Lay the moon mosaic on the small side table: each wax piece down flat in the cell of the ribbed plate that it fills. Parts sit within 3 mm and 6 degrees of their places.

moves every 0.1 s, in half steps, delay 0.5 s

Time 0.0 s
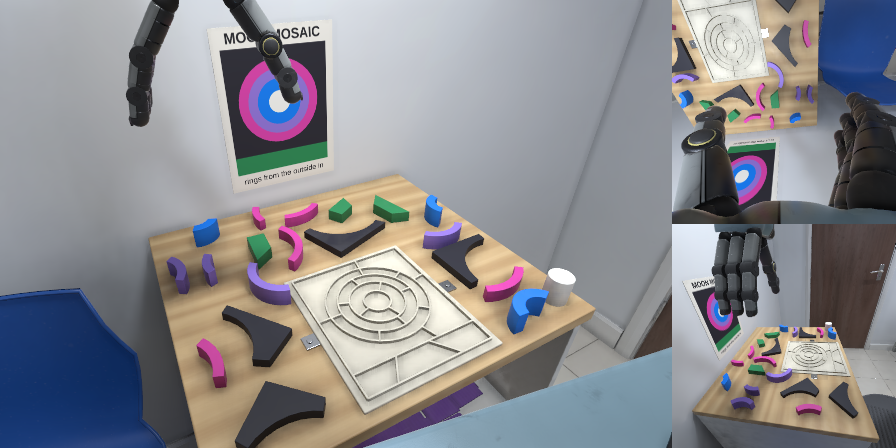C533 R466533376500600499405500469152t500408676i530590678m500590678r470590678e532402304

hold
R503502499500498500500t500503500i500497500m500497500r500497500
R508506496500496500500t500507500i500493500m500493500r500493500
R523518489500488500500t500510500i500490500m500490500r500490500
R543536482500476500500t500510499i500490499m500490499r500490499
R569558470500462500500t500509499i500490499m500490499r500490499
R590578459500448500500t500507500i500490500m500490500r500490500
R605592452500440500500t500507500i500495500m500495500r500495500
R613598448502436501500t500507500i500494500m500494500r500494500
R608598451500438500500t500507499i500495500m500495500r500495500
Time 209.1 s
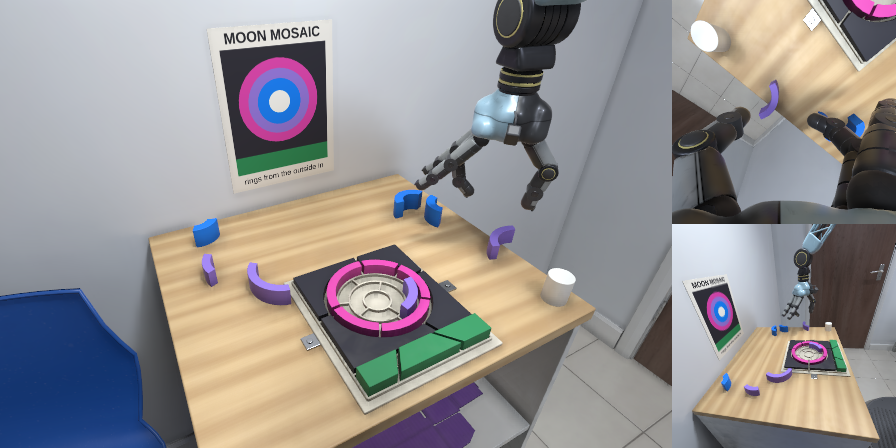C533 R570584405500600500407500538074t500442676i530621661m500540670r470621661e588431328

R506510502500508500500t500510489
R506510502500508500500t500507496
R506512502500508500500t500498505i500502498m500496499r500502498
R506512502500508500500t500495503i500504496m500499500r500504496
R504512500500508500500t500499498
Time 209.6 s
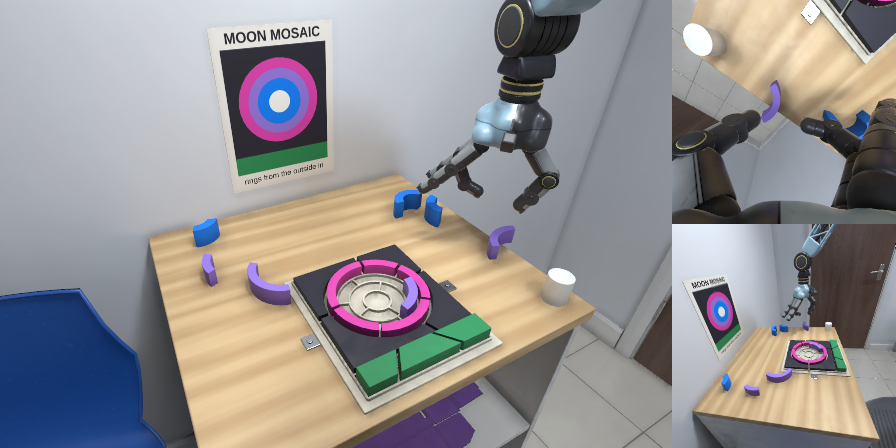C533 R571588406500600499410500545049t500459666i530621661m500531660r470621661e588433330

R504512501501510498500t500504496
R506512502501508498500m500501500
R506512502500508500500
R506512502500508500500
R506510502502508501500t500502500i500503497r500503497
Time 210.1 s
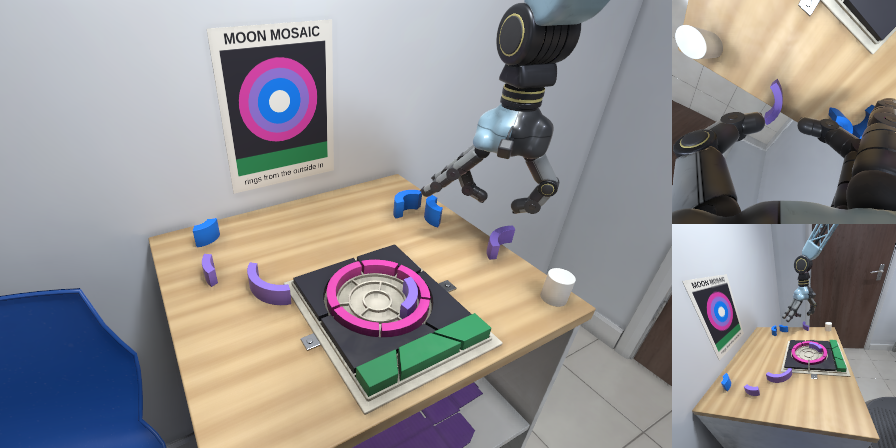C533 R573591407499600499414500550041t500463662i530620661m500527660r470620661e588435331

R503510503502508501500
R506512502500508500500i500503497r500503497
R506512502500508500500i500503497r500503497
R506512502500508500500i500503497r500503497
R506512502500508500500i500503497r500503497
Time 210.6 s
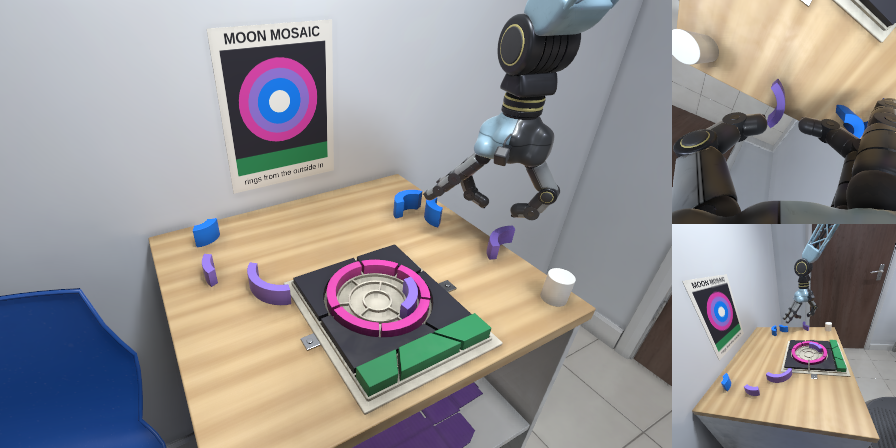C533 R574594407500600499418500558038t500467658i530620661m500528660r470620661e587437333

R504512501500508500500
R504510501500506500500i500505496r500505496
R504508501500504500500
R502508501
R500508500i500505496r500505496
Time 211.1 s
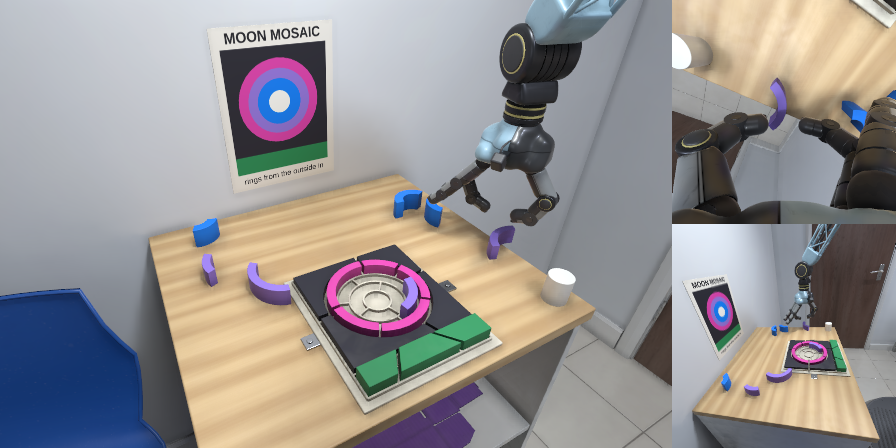C533 R576597408500600500423500564037t500468658i530617664m500529660r470617664e587438335

R501504498i500504496r500504496
hold
Ri500504496r500504496
Ri500503497r500503497
hold
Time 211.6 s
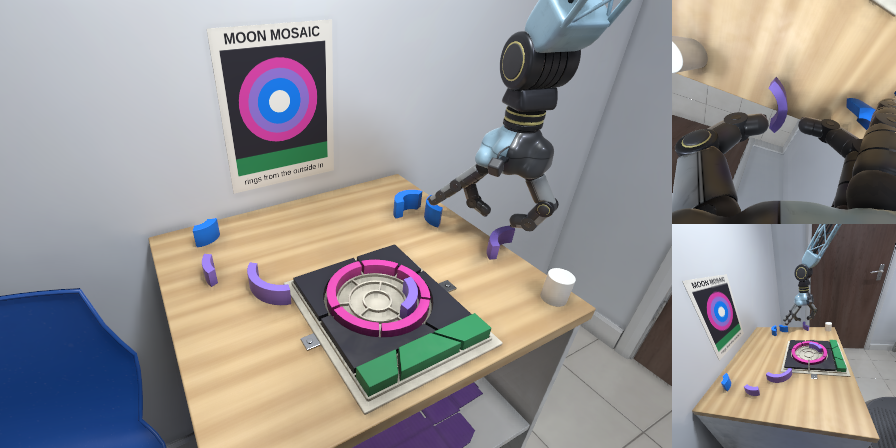C533 R576600408500600499426500567037t500468658i530621661m500529660r470621661e587440337

hold
Ri500503497r500503497
hold
Ri500503497r500503497
Ri500503497r500503497
Ri500506494r500506494
hold
R500502500t500502500m500498500
R500506500t500505500m500495500
R500510500t500505500
R500514500t500504500m500495501
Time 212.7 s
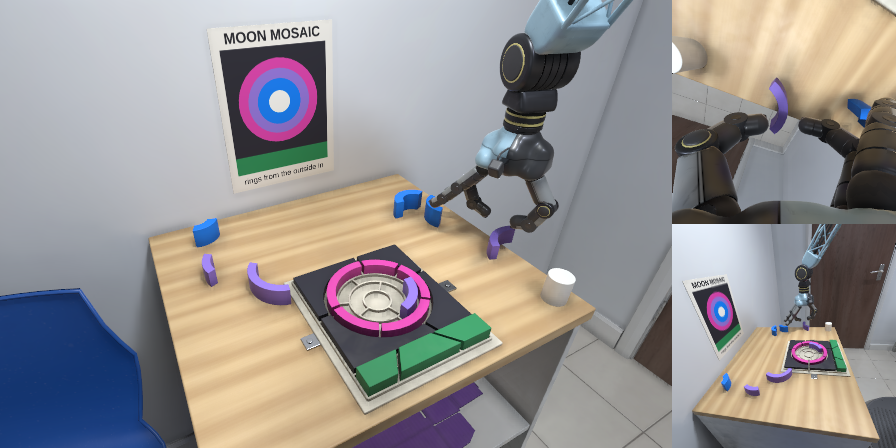C533 R576600408500600499426500567037t500468658i530618663m500529660r470618663e587440337

R500518500t500503500m500495501
R499520502t500503500m500495500
R499520502t500503500m500494500
R498518499t500504500m500494500
R498514499t500504500m500495500
R500510500t500505499m500494499
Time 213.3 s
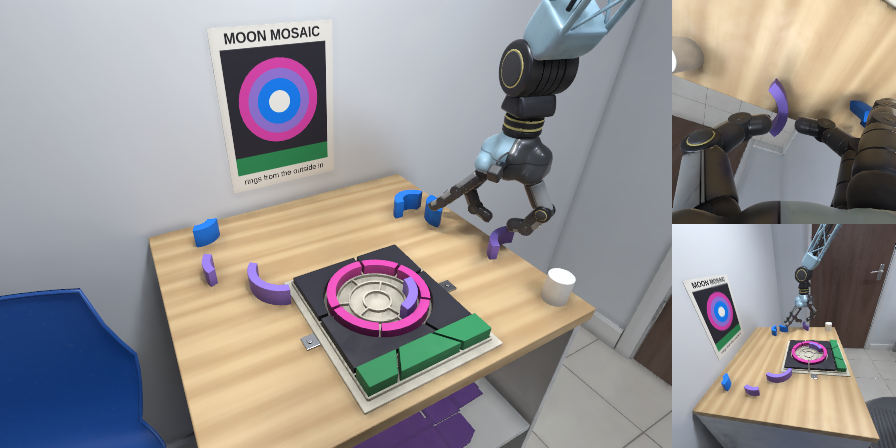C533 R576603408500600499426500567027t500473658i530619662m500523660r470619662e587442338

R500506500t500505499m500494499
Rt500505499m500495500
Rt500504500m500501501
R500500500t500501499i500505495m500498499r500505495
Rt500501498i500502499m500496497r500502499
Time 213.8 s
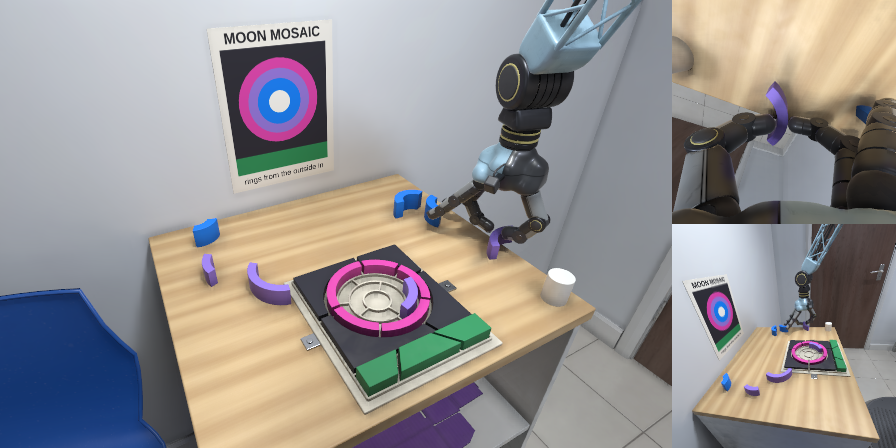C533 R576607408500600499426500567014t500478659i530619662m500515660r470619662e586445340

Ri500499501r500499501
Rt500503498i500497502m500495498r500497502
Ri500496503r500496503
Ri500496503r500496503
Ri500495504r500495504
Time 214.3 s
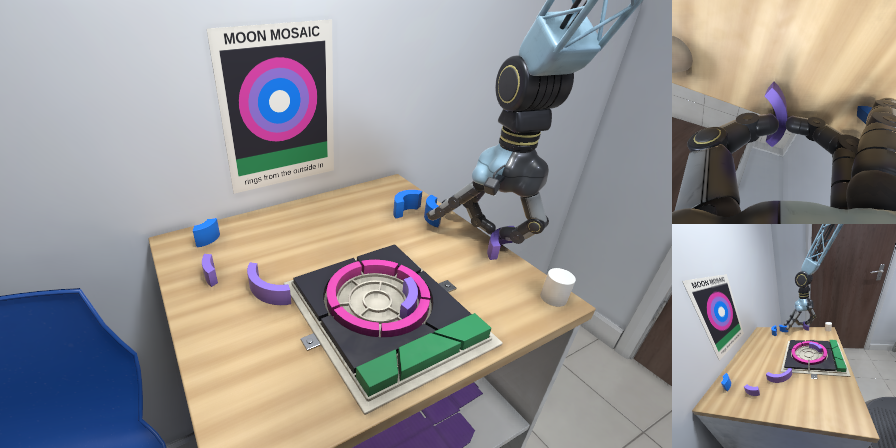C533 R576608408500600499426500567008t500481659i530619662m500512660r470619662e586445340

R500494500
R500484500i500498501r500498501
R500466500i500501499r500501499
R500450500
R498444499
R497448497500502500500
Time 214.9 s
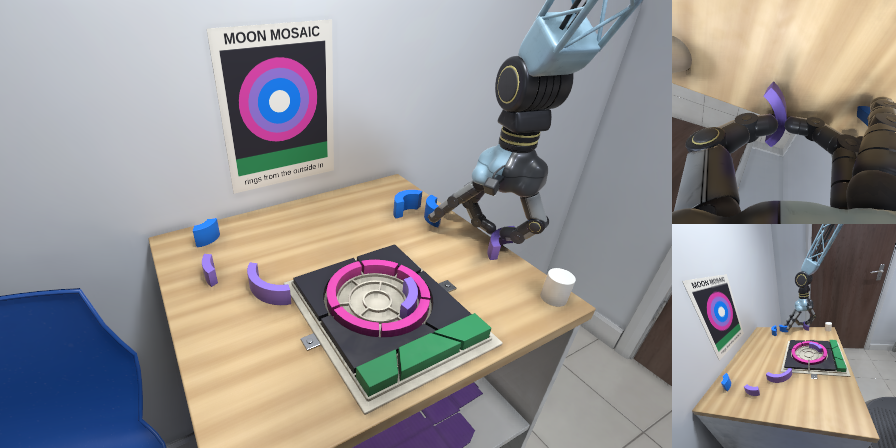C533 R576608408500600499426500567008t500480658i530614666m500511660r470614666e586445341

R491464495500506500500
R482480491500512500500
R458494480500522500500
R433498468500534500500
R407500457500548500500
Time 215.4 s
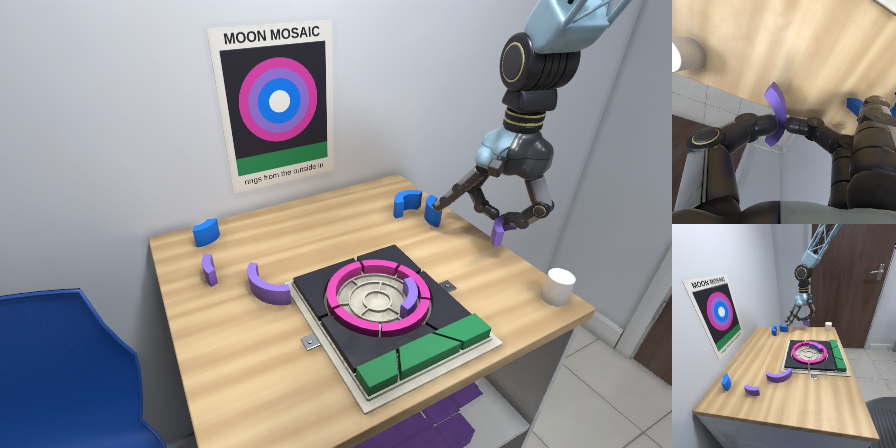C533 R576598408500600500426500567008t500480658i530609669m500511660r470609669e586439336

R393498449500558500500
R387498447500560500500
R388498445500558500500
R392500447498558499500
R393500449499556502500
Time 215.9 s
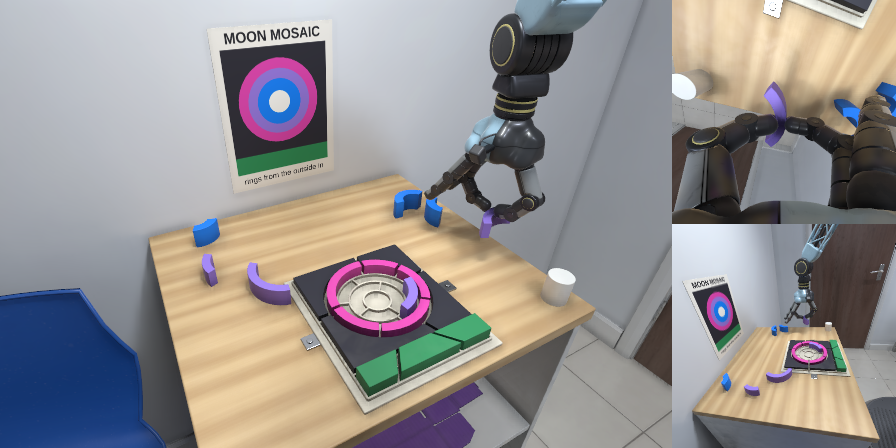C533 R570594405500600500435500576008t500480658i530609669m500511660r470610669e579433333

R403500455499550502500
R422498462500542500500
R446500473500528500500
R468500484500516500500
R489504494
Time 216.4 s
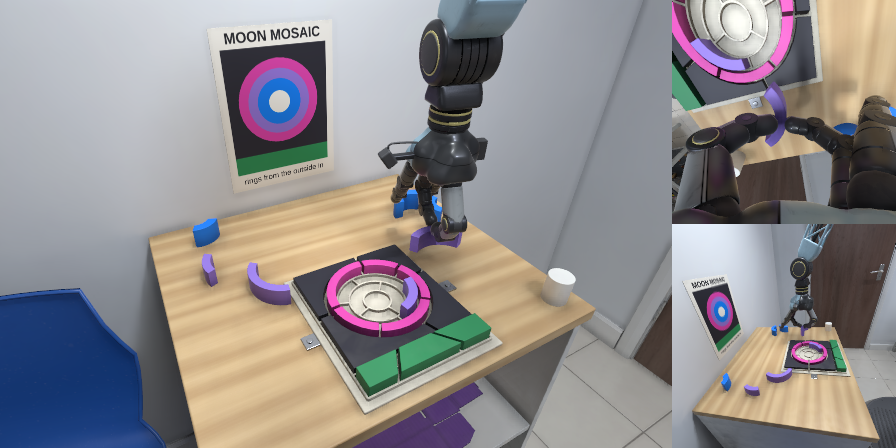C533 R539594390500600500487500599008t500480658i530609669m500511660r470610669e553427328

R496506499
R500512500
R500514500499500502500
R500512500
R500506500500500500500
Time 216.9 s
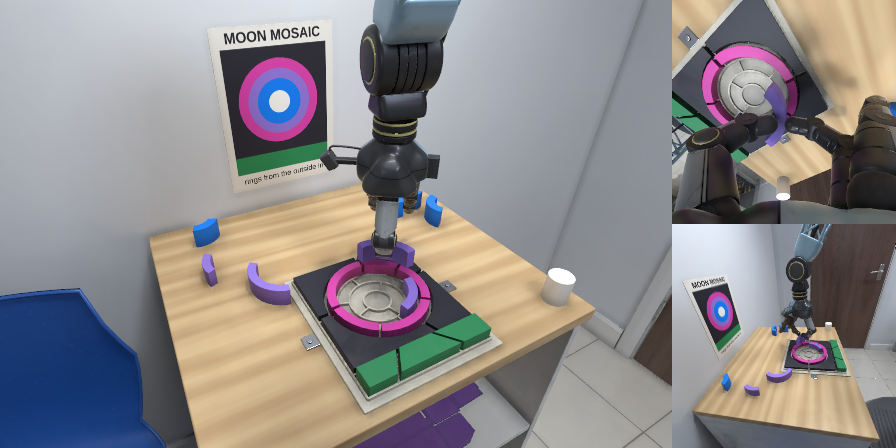C533 R522594382500600500519500598008t500480658i530609669m500511660r470610669e536425323

R500502500
hold
hold
hold
hold
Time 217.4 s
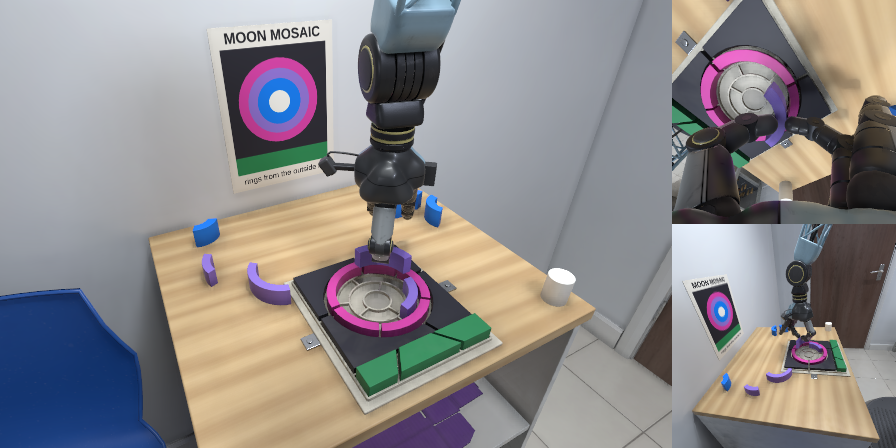C533 R521596382500600500521500598008t500480658i530609669m500511660r470610669e536427325

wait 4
R500504500
R499510502497500501500
R499518504495500502500
R500522504
R500524504
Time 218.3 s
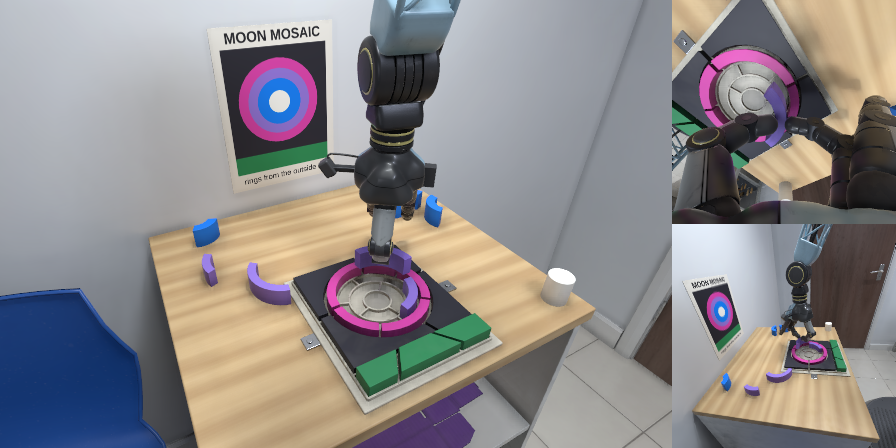C533 R521597382500600500521500598008t500480658i530609669m500511660r470610669e536427325

R499524502499500502500
R500520500
R501514498
R499510497
R500508500
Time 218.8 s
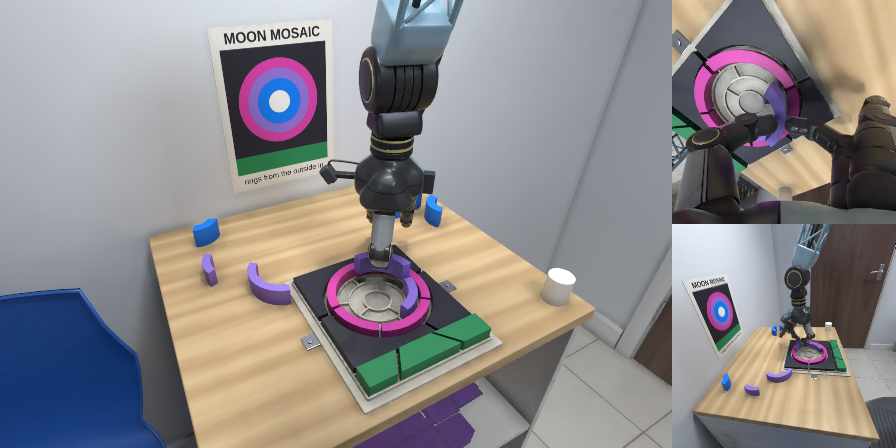C533 R521601382499600497521503598008t500480658i530609669m500511660r470610669e537430328

R502508501
R500508500
R500508500
R501508498
hold
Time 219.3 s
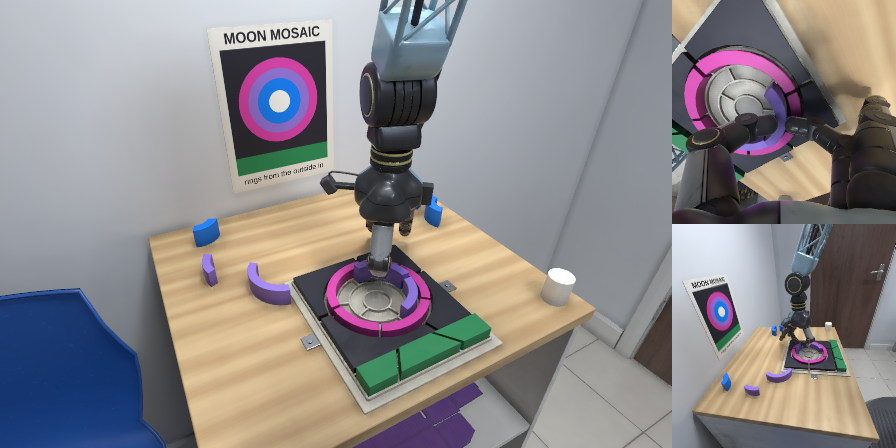C533 R521605382498600497521503598008t500480658i530609669m500511660r470610669e537433332

hold
hold
R499502497
R499496497
R499484497
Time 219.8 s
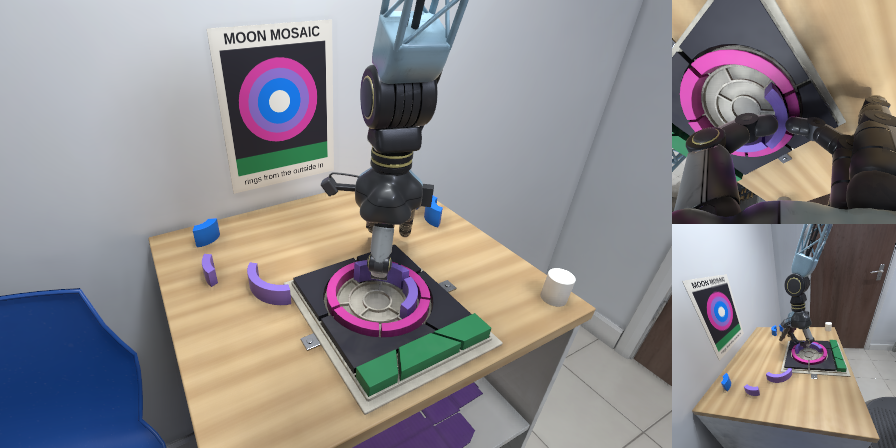C533 R521606383498600497521503598008t500480658i530609669m500512660r470610669e537434332

R501470498e511480483
R500460500e512474479
R502462501e508476479
R500474500e504484484
R500486500e503492493
R500494500
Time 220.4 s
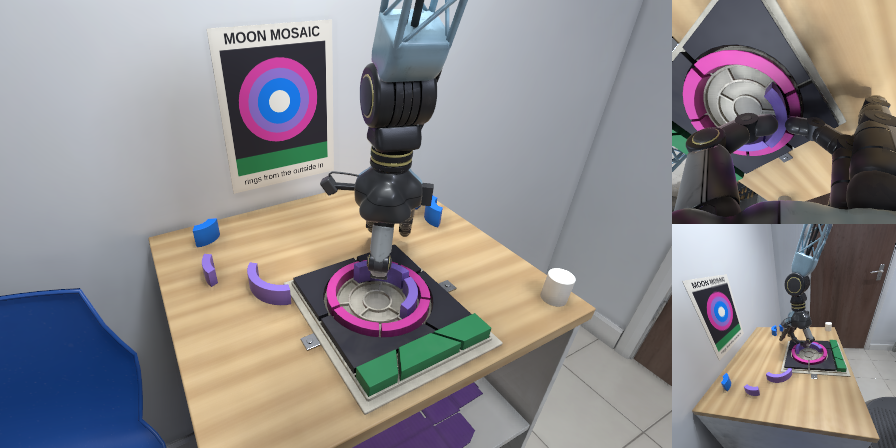C533 R521605382498600497521503598008t500480658i530609669m500511660r470610669e537433331

hold
hold
hold
hold
hold
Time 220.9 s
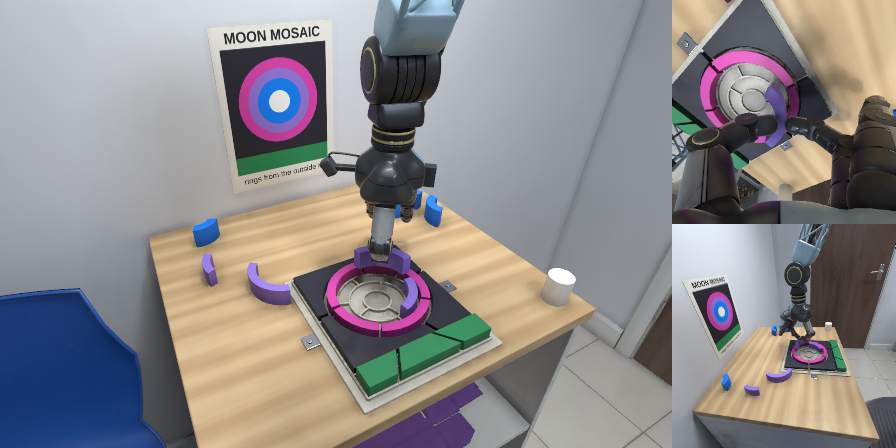C533 R521597382498600497521503598008t500480658i530609669m500511660r470610669e539428327

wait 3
R500504500503500499500
R500510500504500500500
R500518500504500500500t500503499m500494497
R500522500504500500500
R500524500
R500522500502500501500
R500518500
R500514500
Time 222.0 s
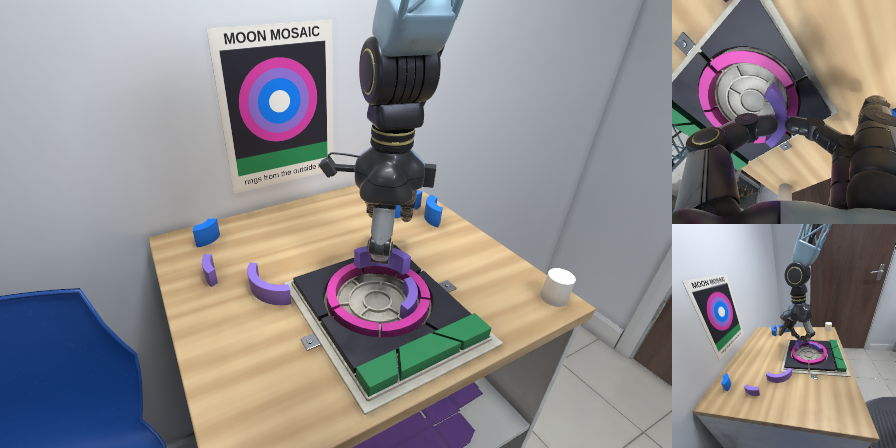C533 R521598382498600499521502598008t500480658i530609669m500511660r470610669e538428327

R500512500
R500510500
R500508500
R501508498
R501510498
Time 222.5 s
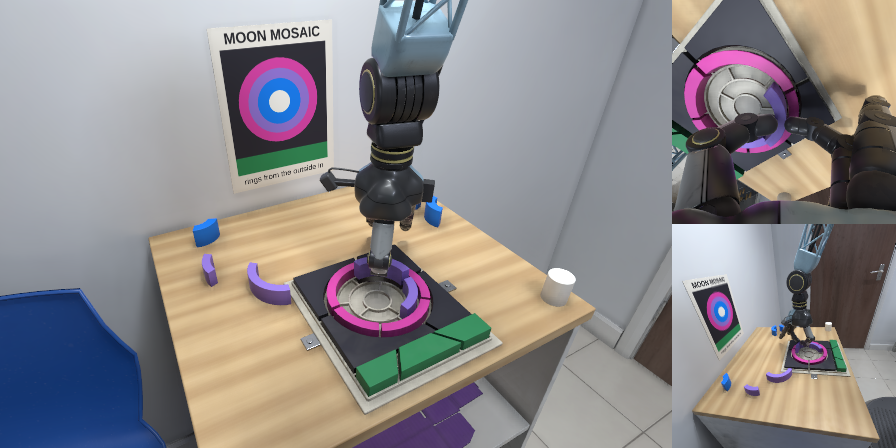C533 R521603383498600501521500598008t500480659i530609669m500511660r470610669e537432330

R501510498
hold
hold
hold
R500506500
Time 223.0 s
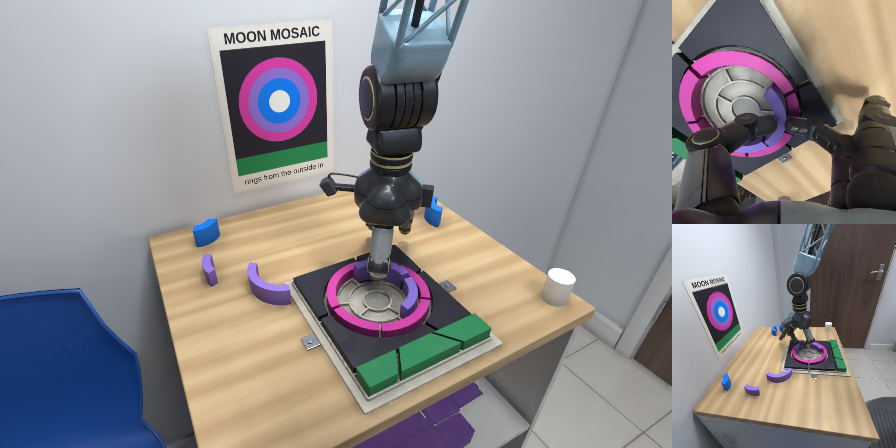C533 R521605383498600501521499598008t500480658i530609669m500511659r470610669e536433331

R500502500
R501498498
R501494498
R501494498
R501494498
hold
R503500499
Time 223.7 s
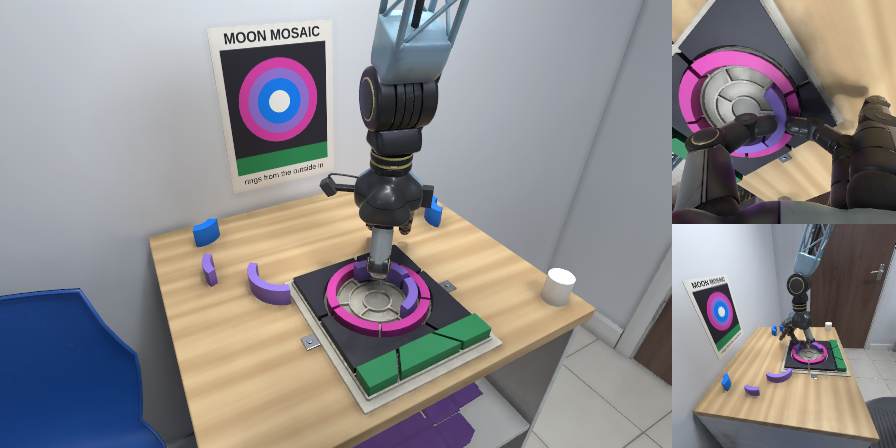C533 R521605383498600501521499598008t500480658i530609669m500511659r470610669e536433331

R503504499
R500504500
R498504499
R500506500
R500508500
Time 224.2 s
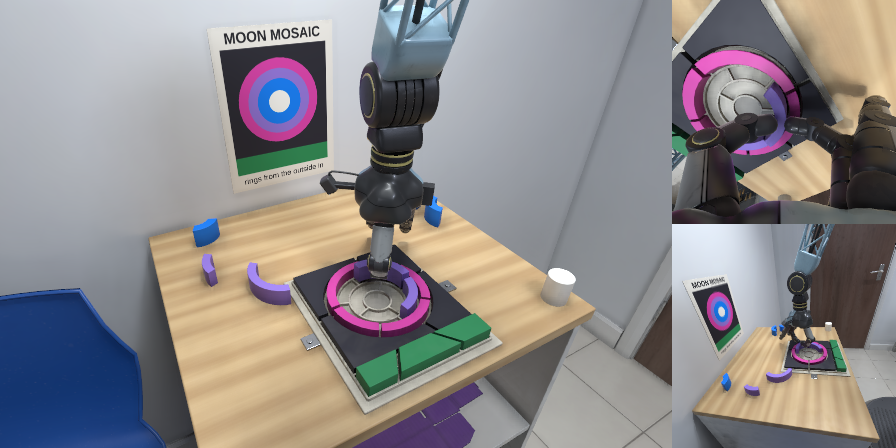C533 R521604382498600501521499598008t500480659i530609669m500511660r470610669e537432330

R500506500
R500504500m500496498
hold
hold
hold
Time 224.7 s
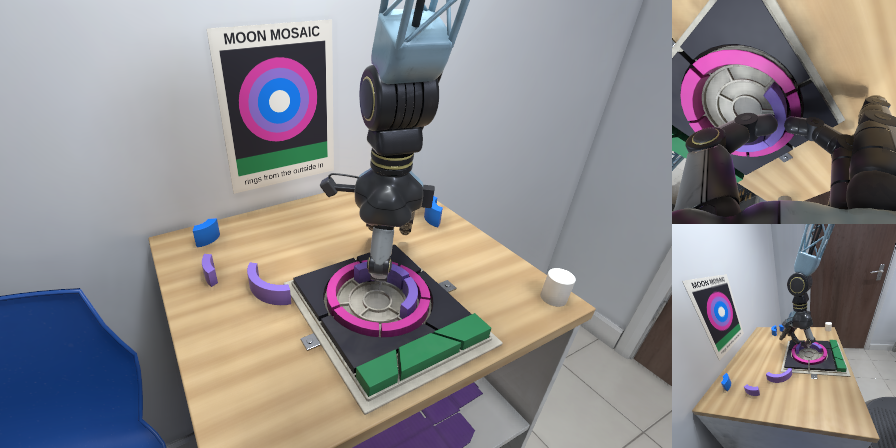C533 R521605382498600501521499598008t500480659i530609669m500511660r470610669e537433331

hold
hold
hold
Rt500502499i500502498m500498499r500502498
Rt500499500i500501500m500499500r500501500
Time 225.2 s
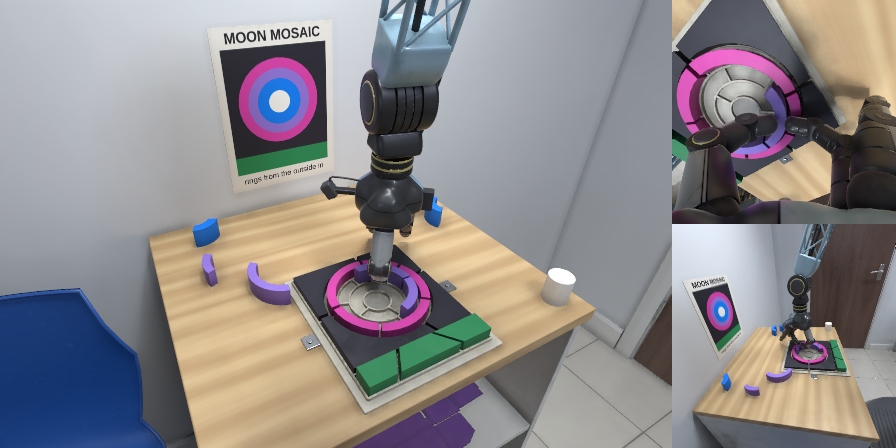C533 R521606382498600501521500598008t500480658i530609669m500511660r470610669e536433332

R500498500m500501500
Ri500502499r500502499
R500494500t500498500i500501500m500502500r500501500
R500490500t500496500i500507495m500507500r500507495
R498480499500498500500t500494500i500510492m500510500r500510492
R494474500500494500500t500491500i500506495m500512500r500506495
R478476501500482500500t500490501i500505496m500512500r500505496
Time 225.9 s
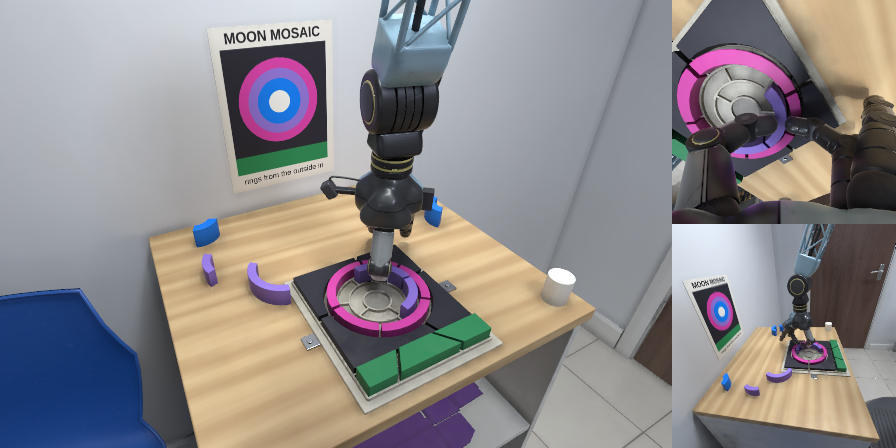C533 R521606382498600501521499598008t500480658i530609669m500511660r470609669e536433331

R459484502500466500500i500505496m500508500r500505496
R430492504499444497500t500497500
R406498506499424497500t500500499i500505496r500505496
R389500506501410498500t500501499i500505496r500505496
R381500505500402500500i500505496r500505496
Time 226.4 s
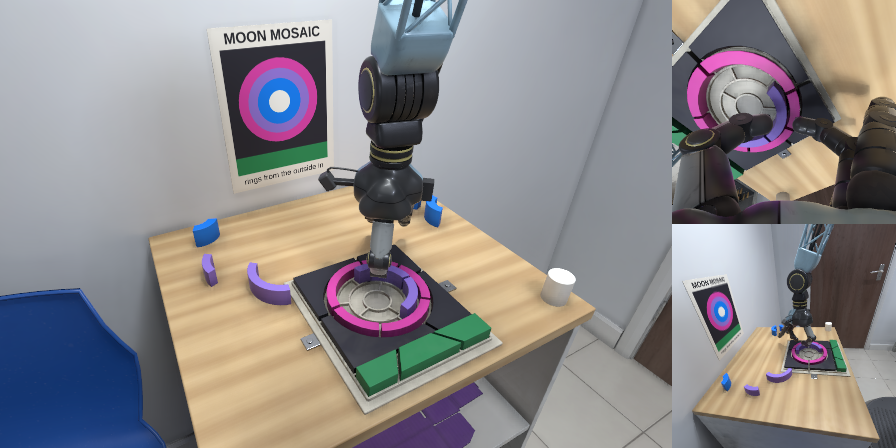C533 R520602382498600501517499598027t500472658i530614666m500523660r470615666e537431329

R376500505500400500500i500505495r500504496
R376500507501400498500r500503497
R374500506501400498500
R375500504500400500500
R381502505500404500500
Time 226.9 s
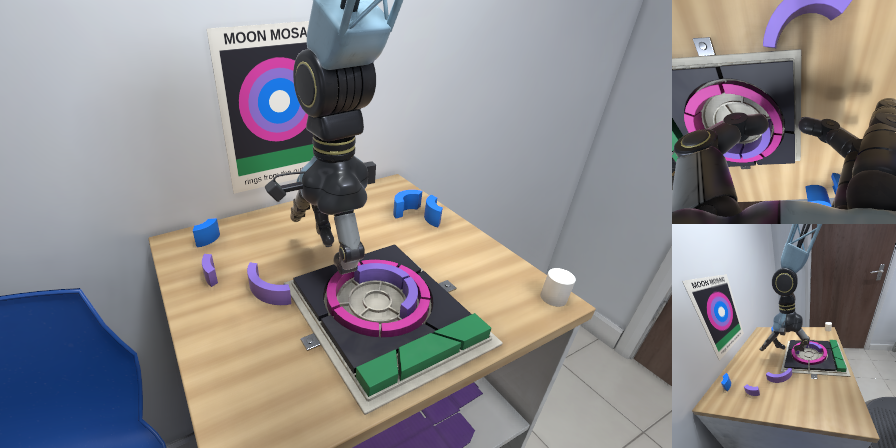C533 R498600383499600500455499589037t500468658i530620661m500529660r470621661e532433330

R389502506502410501500e479552528
R409500504502426501500
R433500503502446501500
R459498502499468502500
R478500501499484502500
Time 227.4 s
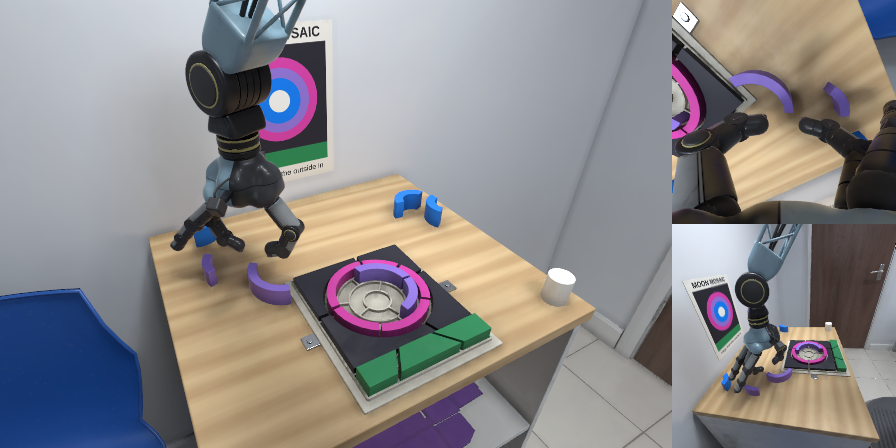C533 R465600385500600499401500517037t500469658i530625657m500529660r470624657e525443336

R496500500
R498500499
R498498499502500501500
hold
hold
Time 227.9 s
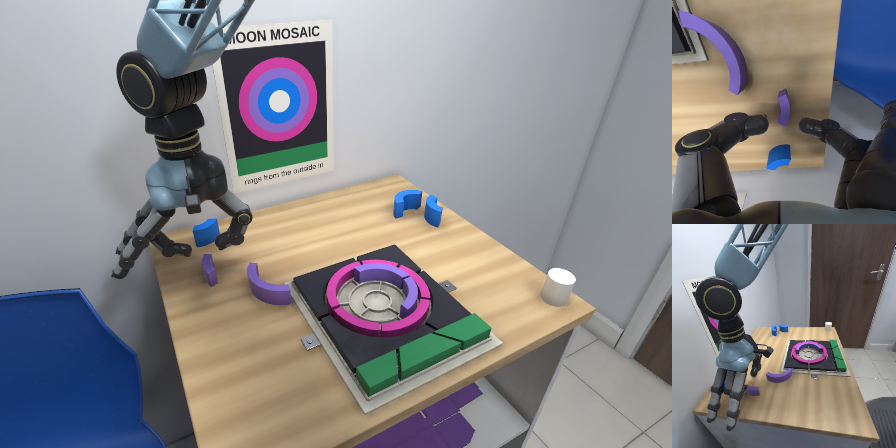C533 R446600386500600499406500465037t500469658i530625656m500529660r470624657e520454341

hold
hold
R500504500t500504500m500496500
R500510500t500505500m500495500
R500516500m500495500
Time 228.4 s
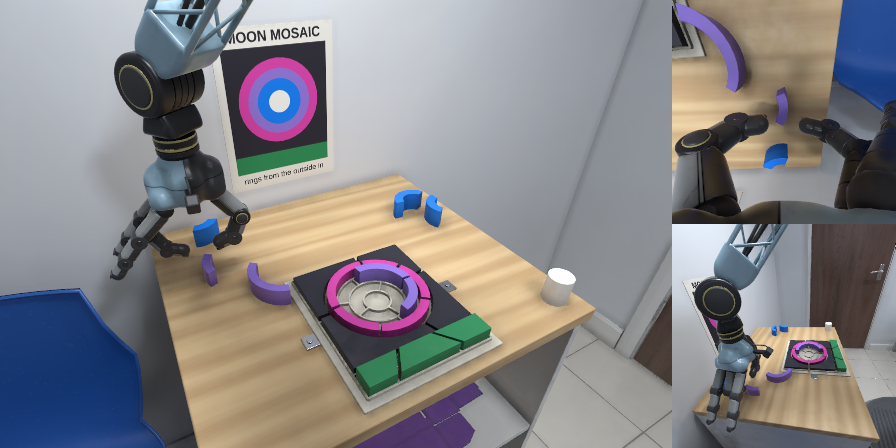C533 R445600386500600500407500464037t500469658i530625656m500529660r470624657e519454341

R500518500t500504500m500495500
R500518500m500495500
R500518500t500503500m500495500
R500518500t500503500m500495500
R500516500500498500500t500504500m500495500
R500510500t500504500m500495500
